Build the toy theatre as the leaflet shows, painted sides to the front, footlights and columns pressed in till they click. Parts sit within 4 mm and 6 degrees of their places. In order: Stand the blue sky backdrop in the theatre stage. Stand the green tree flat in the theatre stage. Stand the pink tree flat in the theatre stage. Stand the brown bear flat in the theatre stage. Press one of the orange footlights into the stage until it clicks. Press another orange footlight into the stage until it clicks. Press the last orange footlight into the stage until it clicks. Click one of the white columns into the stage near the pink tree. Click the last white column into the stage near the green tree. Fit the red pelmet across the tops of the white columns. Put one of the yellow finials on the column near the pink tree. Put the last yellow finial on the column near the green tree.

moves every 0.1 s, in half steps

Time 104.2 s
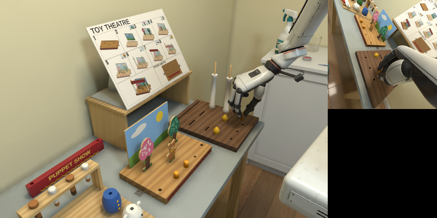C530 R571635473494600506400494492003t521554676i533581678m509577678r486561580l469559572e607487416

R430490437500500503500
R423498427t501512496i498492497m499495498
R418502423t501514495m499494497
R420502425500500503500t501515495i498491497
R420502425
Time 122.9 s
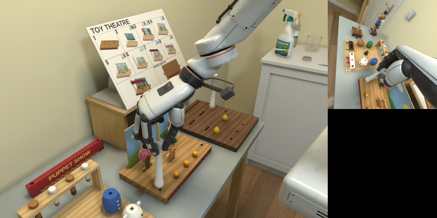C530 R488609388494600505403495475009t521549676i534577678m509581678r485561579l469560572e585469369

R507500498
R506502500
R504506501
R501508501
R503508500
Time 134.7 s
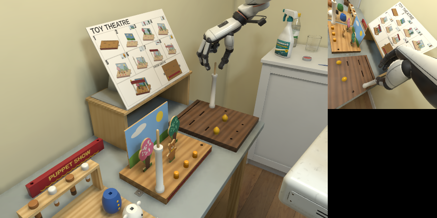C530 R546598509494600503401494490036t521538676i534596678m509595678r486557594l469555585e598495423

R516534542
R509544517
R503550500
R501546490
R499538489
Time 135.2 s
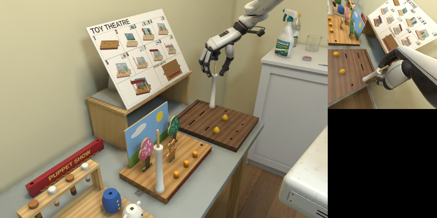C530 R550609516493600504401494492036t521538676i534596678m509595678r486557594l469555585e598503429

R500528492
R501516493
R500508494
R500502497
hold
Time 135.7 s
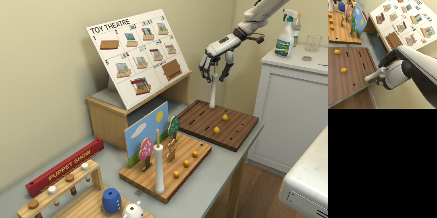C530 R550616515494600505401494492036t521538676i534596678m509595678r486557594l469555585e598504430

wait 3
R498498496
hold
hold
R501496496
hold
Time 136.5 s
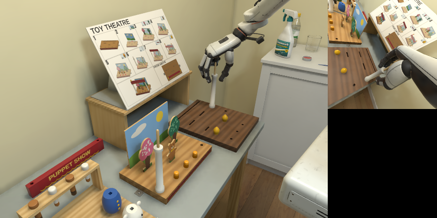C530 R549615515494600505401494492036t521538676i534596678m509595678r486557594l469555585e598503430

R500498497
Rt500504500i500495500m500496500
hold
Rt500504500i500495500m500496500
R500498497500502500500t500504500i500495500m500496500
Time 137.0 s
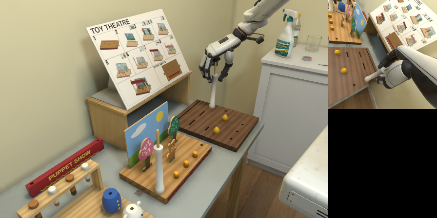C530 R549615515494600505401494492027t521542676i534590678m509591678r486557594l469555585e598503430

R498498496i500495500m500496500
Rt500503500i500494500m500496500
Rt500504500i500494500m500496500
R501498496i500494500m500496500
Rt500504500i500494500m500496500
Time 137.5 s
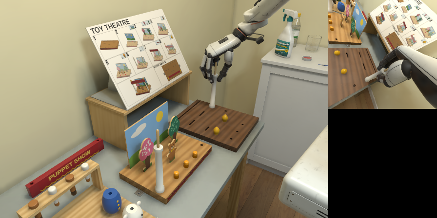C530 R549615514494600505400494493015t521547676i534582679m509584678r486557594l469555585e598503429

Rt500504500i500494499m500496500
Rt500499500i500499499m500496500
Rm500495500
Rt501509498i499495499m500498499r500500498l501500499
Rt502519495i498491498m500496497r500500496l501501496
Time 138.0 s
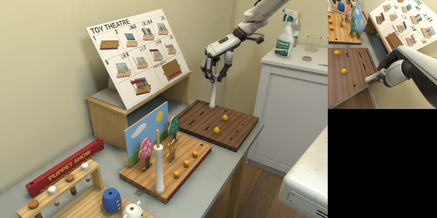C530 R549615514494600505400494493012t521546677i534579678m509580678r486557594l470555584e598503429

Rt501516496i498492498m500497498r500500496
R500496497t501516495i498491497m500494497r500500496l501501496
R500490497m500493497r500500496l501501496
R501478499r500501496
R500466500t502514496r500501496l500501497
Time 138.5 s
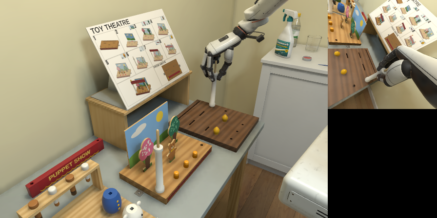C530 R549613514494600505400494493009t521550676i534579678m509582678r486558586l470557578e598502429

R500456494r500501496l500501497
R495450485
R490454469r500501496l500501497
R482468449t502516495i497490496l500501497
R477482428r500501497
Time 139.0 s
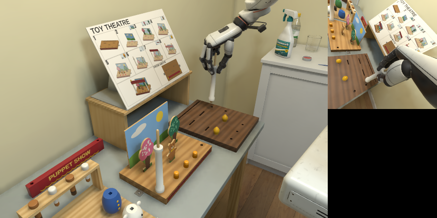C530 R546602506494600505400494493009t521550676i534579678m509582678r486559581l469559573e598493421

R473494411t502518494i497489496m499491496r499502498
R470500402t502520493i497488495
R469502397t502521493m499490495r499502499
R468500398499498499500
R469500400
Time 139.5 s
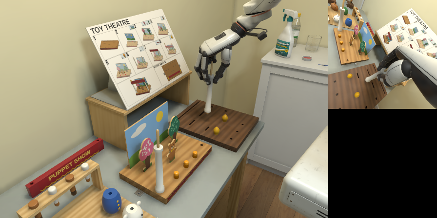C530 R538603480495600505400495492008t521550676i534579678m508581677r485561580l469559572e596480405

R471502401
R471502401
R470500402
R469502400499500499500
R474506409
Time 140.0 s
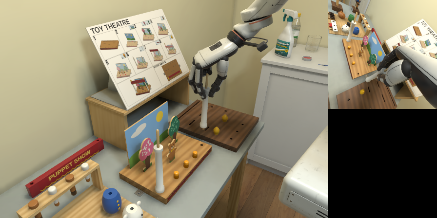C530 R529604453496600505400496493008t521550676i533578678m508581677r485561579l469559572e595472388

R479510419
R486514441
R492518464
R496516483
R498508493t502514496i498490497m500494498
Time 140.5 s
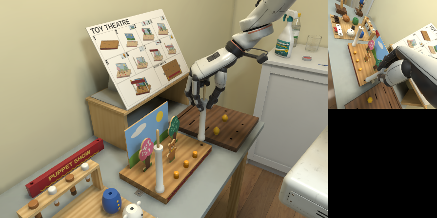C530 R526608441496600505400496493008t521550676i533578678m508581677r485561579l469559572e595470383

R500504497
hold
Rm500494497
hold
hold
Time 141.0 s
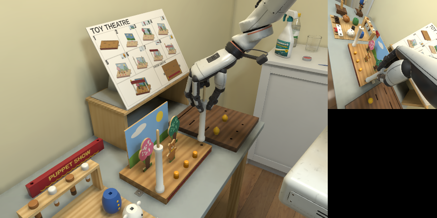C530 R526609441495600505400496492009t521549676i534578678m508582678r485561579l469559572e594470383

hold
hold
R503500500
hold
R501498501
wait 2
R503500497
hold
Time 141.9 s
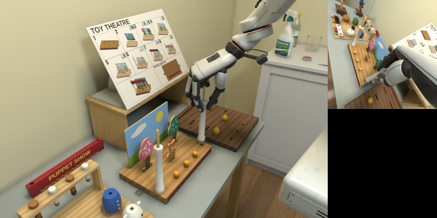C530 R526609441495600505400496492009t521549676i534578678m508582678r485561579l469559572e594471383

R503500497
R506500497497500500500
hold
hold
R501498499
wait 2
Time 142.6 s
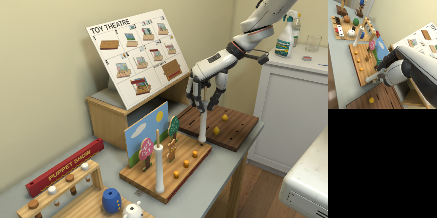C530 R527609441495600503400496492009t521549676i534578678m508582678r485561579l469559572e595471384

R500500497
R501502496
R501506496
R501510499
R500512500
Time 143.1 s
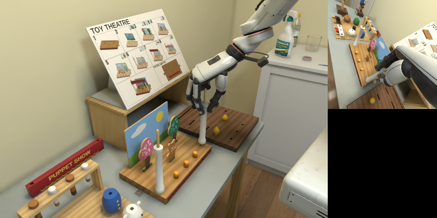C530 R527610440496600503400496492009t521549676i534578678m508582678r485561579l469559572e594471384

R500510500
R501506499
R501504499
hold
hold
hold
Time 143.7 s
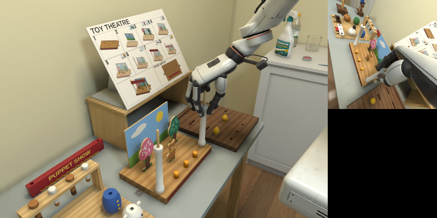C530 R526613440495600503400496492009t521549676i534578678m508582678r485561579l469559572e593472386

R503504500t502518494i497488495m500493497
R503512503t502519494i497487495m500492497
R502516504
R502516504
R503516500t503522493i497486495m500491496
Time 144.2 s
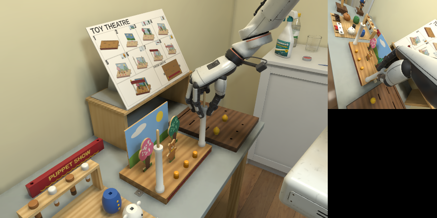C530 R527615441495600504400495492008t521550676i534578678m509581678r485561579l469559572e592472388

Rt503526491i497487495m499489495
Rt504529489i497486494m499488494
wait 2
R501504499
R501496499
R501494499
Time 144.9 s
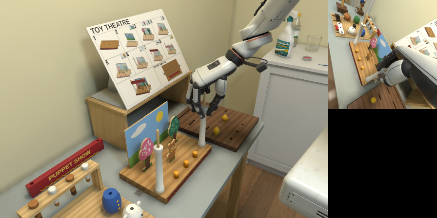C530 R527615441495600504400496492007t521551676i535577678m508582677r485561579l469559572e592472388

Rt503524491i496487495m500488495
Rt503526490
Rt503527490i496486494m500487494
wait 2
Rt502514495i498493497m500493497
Rt500501500i500501500m499500500
Rt500499500i500501500m500501500
Rt500499500i500502500m500502500
Rt500499500i500502500m500502500
Rt500498500i500502500m500502500
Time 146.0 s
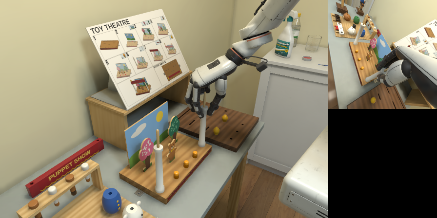C530 R527614441495600503400496492013t521548676i535580678m508584678r485561579l469559572e593472387

Rt500492500i501513500m500508500r500500504l501498504
Rt501488500i499515500m501511500r500498505l500498505
Rt501492500i499512500m501508500r500497510l501498508
Rl501498506
Rr500500505l500500504
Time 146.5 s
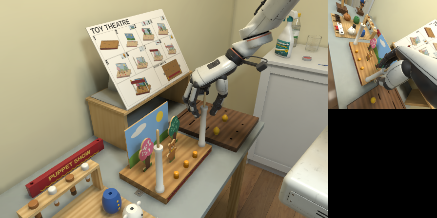C530 R527614441495600503400496492036t521538676i534595678m509595678r486558589l469556580e593472387

Rr500500503l500500502
R501494501r500500503l501500503
R501486501l501500502
R500472503r500499502l501500502
R499456507l501500501
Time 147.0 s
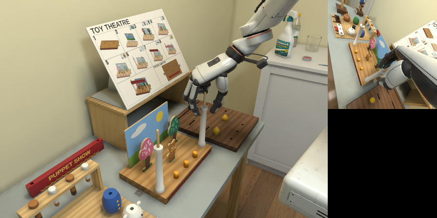C530 R527612441495600503400496493036t521537676i534595678m509595678r486558593l469556584e594471386

R499442504
R497438494
R488446481t500502500i500498500m500499500
R474460466502500504500t500506499i499497499m500497499r500501497l500500498
R455466460503498511500t500501500i500499500m500499500r500501500l500499500
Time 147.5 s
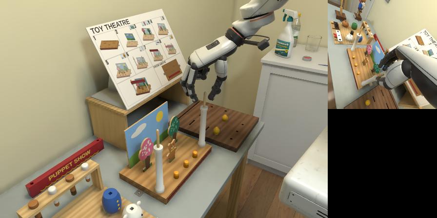C530 R523597438494600504400494493033t521539676i534594678m509594678r486557593l470556584e598468375

R439468469505498518500r500500501l500500501
R424466485507500525500
R417460503510502531500m500501500
R412452514512504532500
R415448520513504533500
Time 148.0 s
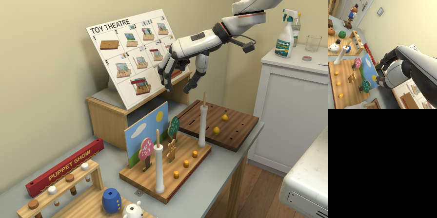C530 R504588436475596512403476492033t521539676i534594678m509594678r486557594l470556585e598467372

R415446526516508533500
R419444530517512532500
R422440532517516532500
R425440538520518532500
R434442543521522527500
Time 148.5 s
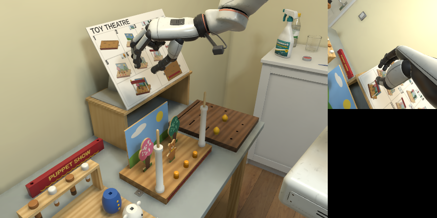C530 R479572444453583529413452496033t521539676i534594678m509594678r486557594l470556585e593468373

R446448545520528523500
R457458542518530519500
R467468540515532513500
R476478538512534508500
R489494530509534502500
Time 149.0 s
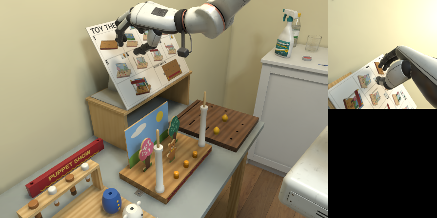C530 R465559458453569555422438512033t521539676i534594678m509594678r486557594l470556585e588469373

R497508521506534497500
R503520511502532491500
R507532501498530487500
R511544488492528482500
R513552474486526479500
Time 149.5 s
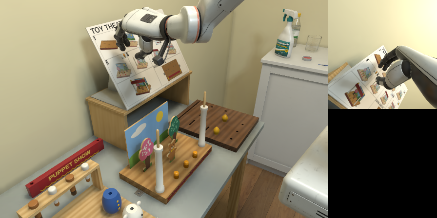C530 R467566460476573564424445534033t521539676i534594678m509594678r486557594l470556585e582471372

R515562457483522477500
R515568441480518474500
R513570429476512473500
R511568419475508474500
R510562415475504477500
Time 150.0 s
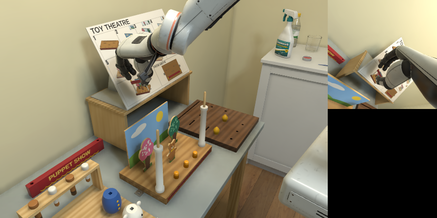C530 R471585443502587550421471554033t521539676i534594678m509594678r486557594l470556585e576472369

R504556415473502479500
R490552421476500481500
R474552431480498487500
R451550453484498491500
R431548472491498495500
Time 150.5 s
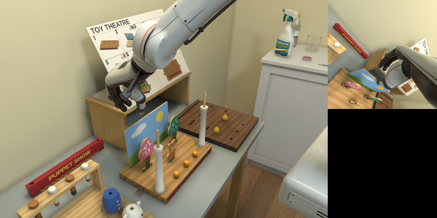C530 R466600423515593533418493557033t521539676i534594678m509594678r486557594l470556585e566477368

R416550486
R409550493
R405548495
R405548498
R404548496
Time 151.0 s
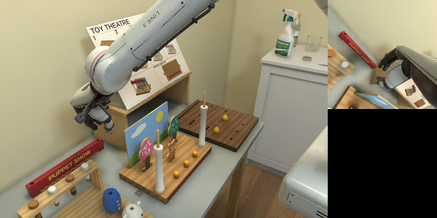C530 R443613420517593531418496557033t521539676i534594678m509594678r486557594l470556585e543494369

R402548498
R402548498
R409546499
R443528500
hold
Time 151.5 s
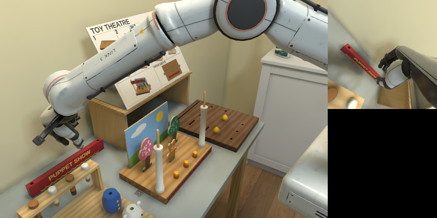C530 R417627419518593531418497557034t521539676i534594678m509594678r486557594l470556585e527519370

hold
hold
R501500501
hold
R489510501
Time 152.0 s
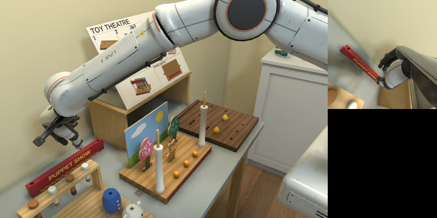C530 R417627419516594531418495557034t521539676i534594678m509594678r486557594l470556585e528518370

R464534498
R457554496
R472560499
R490554502
R500550503
